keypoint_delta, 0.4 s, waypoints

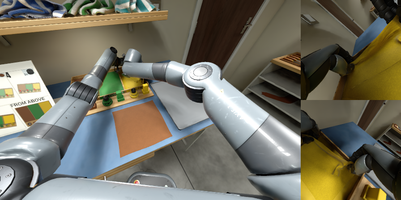R -57 433 583, -20 97 9, 76 10 64, 0, tips 18 45 121, 24 58 125, 6 52 123, -14 43 57. L -150 441 731, 20 89 41, -73 41 -54, 0, tips 19 -46 120, 25 -61 125, 6 -60 125, -13 -54 121. Base. Head 5 49. Camera 1298, 0 75 66, 100 0 0

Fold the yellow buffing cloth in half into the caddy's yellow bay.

R494511496494498495494499495t504528485i498478490m500487492r500500500 L501501500493502500494503500t503473485i498523490m500511495r500499500 B500500500
